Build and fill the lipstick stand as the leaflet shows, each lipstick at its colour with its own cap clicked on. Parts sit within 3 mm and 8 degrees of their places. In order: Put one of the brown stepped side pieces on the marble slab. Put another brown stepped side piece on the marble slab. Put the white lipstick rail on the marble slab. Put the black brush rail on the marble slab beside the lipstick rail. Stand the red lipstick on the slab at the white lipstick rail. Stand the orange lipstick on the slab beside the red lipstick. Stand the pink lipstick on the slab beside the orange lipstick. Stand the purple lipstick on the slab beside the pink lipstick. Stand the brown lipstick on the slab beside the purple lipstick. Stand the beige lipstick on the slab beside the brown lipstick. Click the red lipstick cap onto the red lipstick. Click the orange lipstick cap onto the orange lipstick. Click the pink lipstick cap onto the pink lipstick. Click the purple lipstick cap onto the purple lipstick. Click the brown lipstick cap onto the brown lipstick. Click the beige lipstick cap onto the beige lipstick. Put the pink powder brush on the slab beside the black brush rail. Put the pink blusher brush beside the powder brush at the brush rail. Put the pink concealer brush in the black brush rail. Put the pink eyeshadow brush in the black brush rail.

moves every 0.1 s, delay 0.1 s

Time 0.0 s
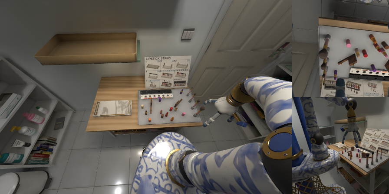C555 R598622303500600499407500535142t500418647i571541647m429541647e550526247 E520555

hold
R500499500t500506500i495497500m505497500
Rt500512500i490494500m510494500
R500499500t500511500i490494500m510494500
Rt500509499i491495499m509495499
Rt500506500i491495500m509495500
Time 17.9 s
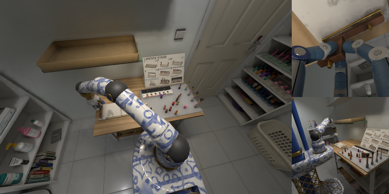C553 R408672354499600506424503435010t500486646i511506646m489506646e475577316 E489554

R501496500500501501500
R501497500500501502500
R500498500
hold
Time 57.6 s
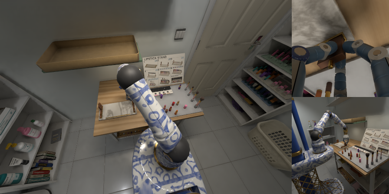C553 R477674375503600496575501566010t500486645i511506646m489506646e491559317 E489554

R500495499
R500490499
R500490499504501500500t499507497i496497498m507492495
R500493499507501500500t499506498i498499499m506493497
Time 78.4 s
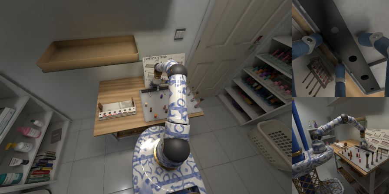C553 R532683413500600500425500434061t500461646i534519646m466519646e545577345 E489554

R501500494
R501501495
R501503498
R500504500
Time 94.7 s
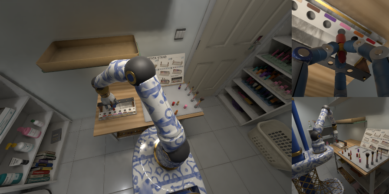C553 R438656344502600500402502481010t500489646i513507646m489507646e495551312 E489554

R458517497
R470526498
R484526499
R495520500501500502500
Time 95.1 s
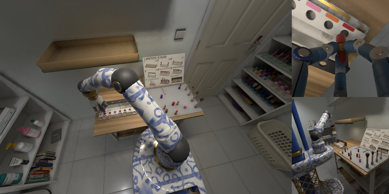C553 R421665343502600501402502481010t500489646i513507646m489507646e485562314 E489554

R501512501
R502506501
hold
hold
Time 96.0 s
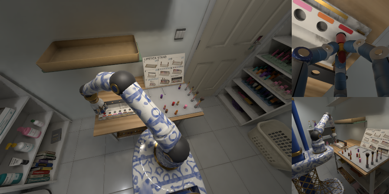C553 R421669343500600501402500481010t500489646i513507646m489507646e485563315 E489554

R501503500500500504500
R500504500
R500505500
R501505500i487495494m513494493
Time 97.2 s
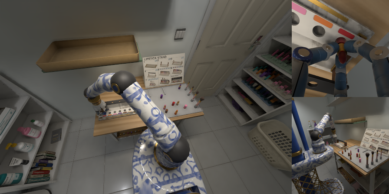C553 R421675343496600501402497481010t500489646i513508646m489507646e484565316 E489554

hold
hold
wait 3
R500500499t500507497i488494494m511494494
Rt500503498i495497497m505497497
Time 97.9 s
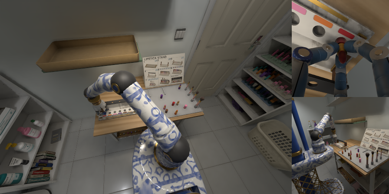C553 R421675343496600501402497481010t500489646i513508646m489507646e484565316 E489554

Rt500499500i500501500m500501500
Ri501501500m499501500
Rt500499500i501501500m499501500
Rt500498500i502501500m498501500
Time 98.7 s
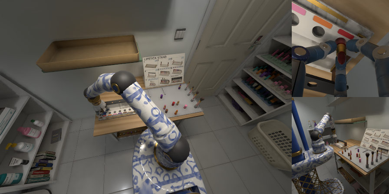C553 R421675343496600501402497481020t500484646i517510646m485510647e484565316 E489554

Rm499500500
R500494500t500497500i501500500m498501500
R501486500
R506479500
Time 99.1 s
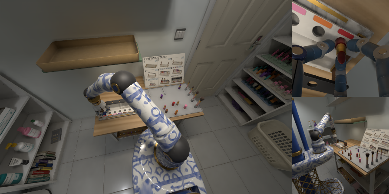C553 R421673343496600501402497481023t500480646i517510646m483510647e485563316 E489554

R514475500t500499500m499500500
R528480501t500497500i503502500m497501500
R544491501499500499500
R553498501i502501500
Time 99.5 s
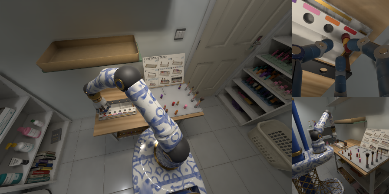C553 R430664343496600502402496481028t500478646i519511646m481511647e495553314 E489554

R554500501
R555500501500500499500
R555500502
R555500502
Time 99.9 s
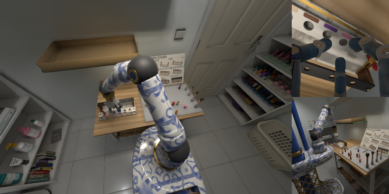C553 R453664343496600501402497481031t500476646i520512646m480512647e508544312 E489554

R555500501499500498500
R555500501
R555500502
R555500502
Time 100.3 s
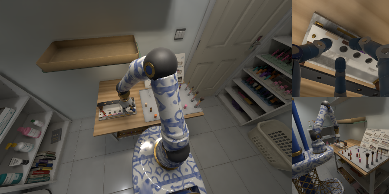C553 R477664343497600501402497481031t500476646i520512646m480512647e520538308 E489554

R554500501500500498500
R554500501
R554500502
R555499502
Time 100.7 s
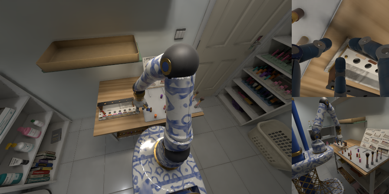C553 R504664343498600501402498481031t500476646i520512646m480512647e531535304 E489554

R555499501
R555500501500500498500
R555500501
R555500501
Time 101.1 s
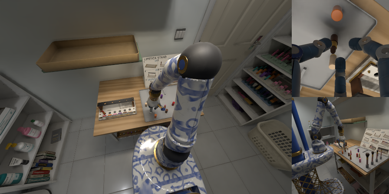C553 R527664344498600500402499481031t500476646i520512646m480512647e541533301 E489554

R555500501500501498500
R555500502
R555499502
R552499501
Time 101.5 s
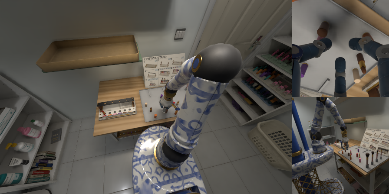C553 R548664344499600500402499482031t500476646i520512646m480512647e550534299 E489554

R548500501499500498500
R538503501
R527506501
R516506500
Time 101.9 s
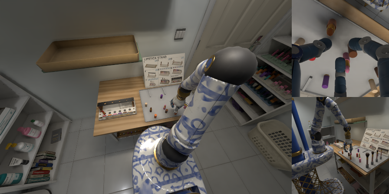C553 R566665344500600499402500482031t500476646i520512646m480512647e557536300 E489554

R506504500
R501502501
hold
hold
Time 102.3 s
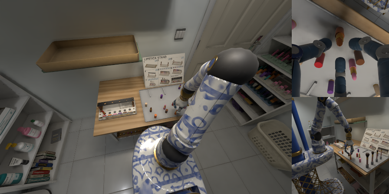C553 R569667344500600499402500482031t500476646i520512646m480512647e558536301 E489554

hold
R499508500
R499516500t500502500i498499500m503498500
R500520500t500505500i496498500m505497500
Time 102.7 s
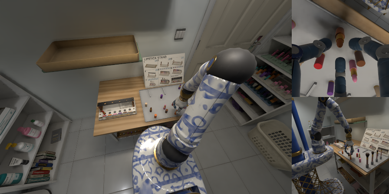C553 R569670344501600499402500482030t500477646i520511646m480511647e559538303 E489554

R500519500501500500500
R500513501t500505500i496498500m505497500
R500508500t500505500i496498500m505497500
R500504500t500505500i496498500m505497500
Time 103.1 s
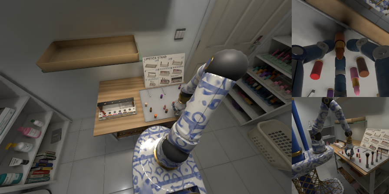C553 R569677344500600500402500482018t500483646i516509647m486508647e561541308 E489554

R500501500t500505500i496497500m505497500
Rt500505500i496497500m505497500
Rt500501500i499499500m502499499
Rt500504498i495497497m506496496
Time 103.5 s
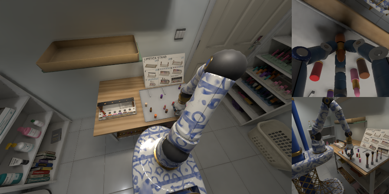C553 R569677344501600500402501482012t500486647i513508648m489507648e561541308 E489554

Rt500508496i490494494m511494493
Rt500510494i487493492m513492491
hold
R500498500m512492493
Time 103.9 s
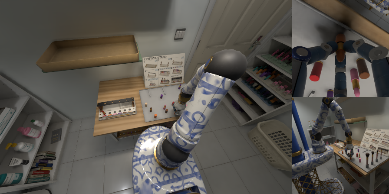C553 R569677344501600500402501482010t500487646i512507646m490506646e561541308 E489554

R500491500
R498483500i489494494
R489473500
R479468500
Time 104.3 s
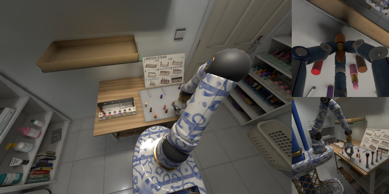C553 R566668344501600501402501482010t500487646i512507646m490506646e558537303 E489554

R466471499
R456478499
R450486500
R447493500
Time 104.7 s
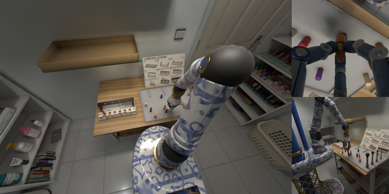C553 R547660344501600501402502482010t500487646i512507646m490506646e547532295 E489554

R446497500
R447499500
R447501500
R446501500
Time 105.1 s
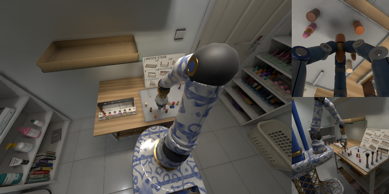C553 R525659344502600500402502482010t500487646i512507646m490506646e540532297 E489554

R446500500
R447500499
R447500499
R447500499500499502500
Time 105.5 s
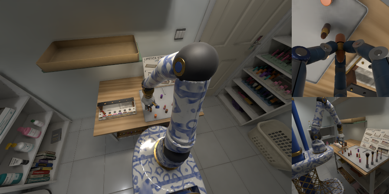C553 R505659345502600500402502482010t500487646i512507646m490506646e532533301 E489554

R447500499
R447500499500500501500
R447500500
R448500500
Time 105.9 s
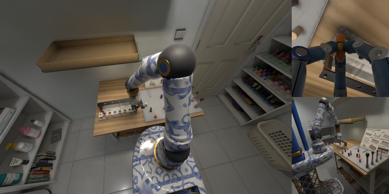C553 R482659345502600501402502481010t500487646i512507646m490506646e522537307 E489554

R448500499
R448499499m511492494
R448499500
R448500500
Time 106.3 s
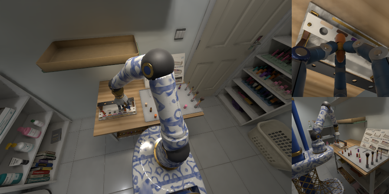C553 R459659345502600501402502481010t500487646i512507646m489506647e511543312 E489554

R448501499500500501500
R449502499
R454509500
R462515500
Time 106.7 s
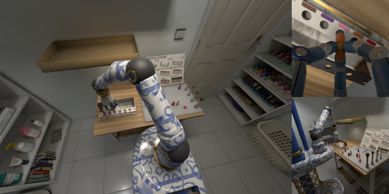C553 R435662345502600500402502481010t500487646i512507646m489506647e498553316 E489554

R476519500
R489519500
R497513501
R499505501
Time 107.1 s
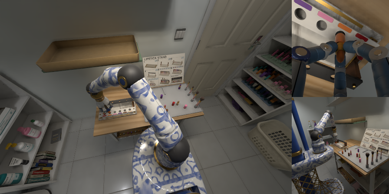C553 R430668345502600500402502481010t500487646i512507646m489506647e491560318 E489554

R500501500
R501500500
hold
Rm511491493
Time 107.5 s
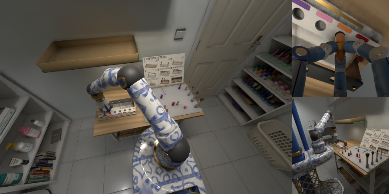C553 R430669345501600501402501481010t500487646i512507646m489506647e491560318 E489554

hold
R500501500501500502500
R501503499
R501504499501500502500
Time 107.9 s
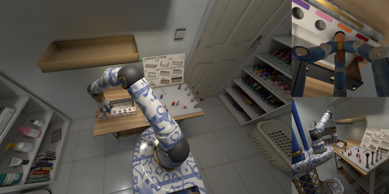C553 R430669345499600502402500481010t500486646i512507646m489505647e492559318 E489554

R500504500
R500505500
R500505500
R500505500
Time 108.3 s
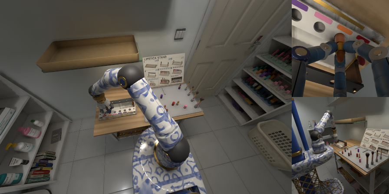C553 R430672345498600502402499481010t500486646i512507646m489505647e491560318 E489554

R500505500
R500505500
R500505500
R500505499
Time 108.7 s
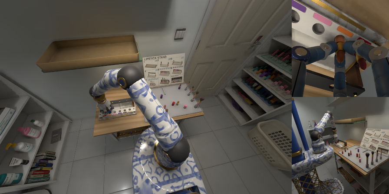C553 R430674345498600502402499481010t500486646i512507646m489505647e491561319 E489554

R500504499
R500502500
R500500500
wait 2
Ri490493495m512492493
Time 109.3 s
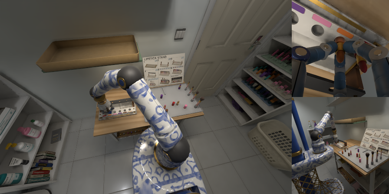C553 R430675345498600502402499481010t500486646i512507646m489505647e490561319 E489554

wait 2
Rt500506498i494496497m507495496
Rt500501499i499499499m501499499
Rt500499500i501501500m499500500
Rt500499500i501501500m499501500
Rt500498500i502501500m498501500
Rt500498500i502501500m498501500
Rt500497500i502501500m497501500
Rt500498500m496502500
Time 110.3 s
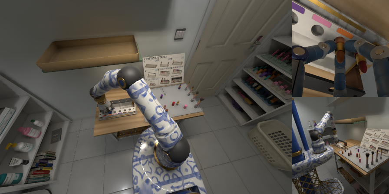C553 R430675345498600502402499481016t500483646i515508646m487507647e490561319 E489554

Ri501501500m497502500
Ri501501500m498502500
R500496500t500498500i503502500m498502500
R501490500
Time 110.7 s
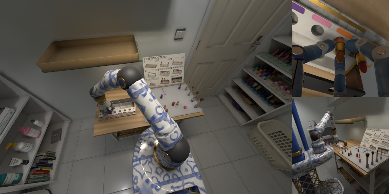C553 R430674345498600502402499481022t500481646i516509646m483509647e491561319 E489554

R503483500t500498500
R508476501m499501500
R518476502500501499500t500497500i502502500m497502500
R534486504500504499500
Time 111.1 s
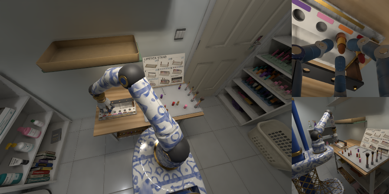C553 R433666345498600503402499481026t500479646i518510646m482510647e496555317 E489554

R547496506499506500500i502501500
R552500507499507500500
R551500506499507499500
R551500506499507499500
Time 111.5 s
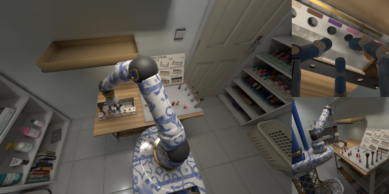C553 R453664347498600502400499490031t500477646i520512646m479512647e508547315 E489554

R551500506500507499500
R552500506500507499500
R551500506499507499500
R551500507499507499500
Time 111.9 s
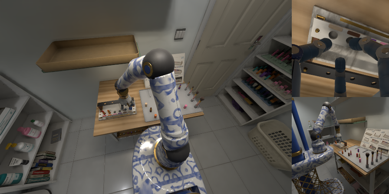C553 R475664349499600502400499501031t500477646i520512646m479512647e519541312 E489554

R551500507499507499500
R552500506499507499500
R551500506500507499500
R552499506500507499500
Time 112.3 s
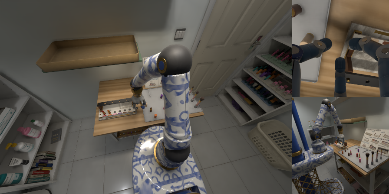C553 R500664352499600501401499513031t500477646i520512646m479512647e529538310 E489554

R552499506499507499500
R552500507499507499500
R551500506500507499500
R551500506500507499500
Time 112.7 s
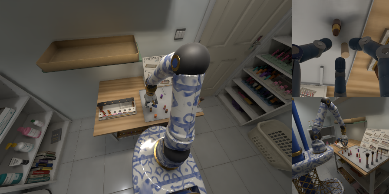C553 R520664354500600500402500522031t500477646i520512646m479512647e538536308 E489554

R551500506500507499500
R547500506500506499500
R540501504499505499500
R529505503
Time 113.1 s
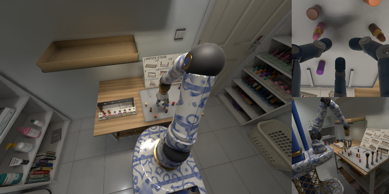C553 R542665356500600500405500532031t500477646i520512646m479512647e546537307 E489554

R518507503500502500500
R509506501
R503504500
hold
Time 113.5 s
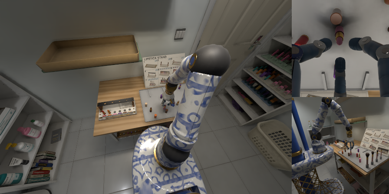C553 R547667357500600499406500534031t500477646i520512646m479512647e549538309 E489554

hold
hold
R499508500
R500516500500499499500t500502500i498499500m503498500
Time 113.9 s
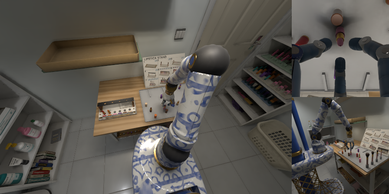C553 R547669357500600500406500534031t500477646i520512646m479512647e549539311 E489554

R500519500t500505500i496498500m505497500
R500518500501500500500m505497500
R500513499t500505500i496498500m505497499
R500508500t500505500i496498500m505497499
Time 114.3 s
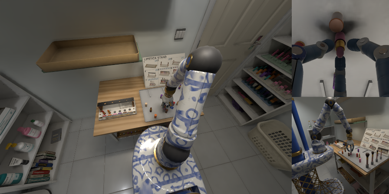C553 R547676357500600500406500533020t500482646i516509647m485508647e549543316 E489554

Rt500505500i496498500m505497500
R500501500t500505500i496497500m504498500
Rt500505500i496497500m504498500
Rt500499500i496497500m500500499
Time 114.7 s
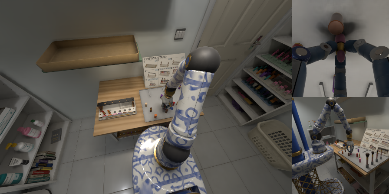C553 R547677357500600500406500533013t500486647i513508647m488507647e549543317 E489554

Rt500503498i496498497m505497497
Rt500507496i491495495m510494495
Ri492496495
hold
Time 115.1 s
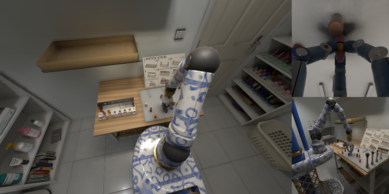C553 R547677357500600500406500533011t500486646i512507646m489506647e549543317 E489554

R500498500
R500491500
R498481500500501500500m508495495
R490470499500506500500
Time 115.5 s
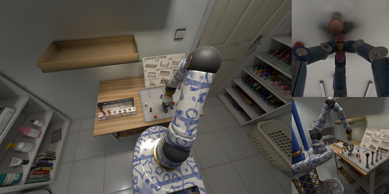C553 R547673357500600500406500534011t500486646i512507646m489506647e549541314 E489554

R480464498500511500500
R466466496499514500500t500508496i491495495m509494495
R455473495499517501500t500509495i490494494m511493494
R449482494500518501500t500510495i489494493m512492493
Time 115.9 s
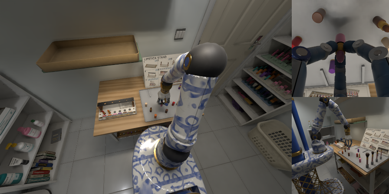C553 R531658355501600501417500555010t500487646i512507646m489506646e540534303 E489554

R446489494500517501500i489494494
R444494494499517501500
R444497494499517501500
R444499494500517501500
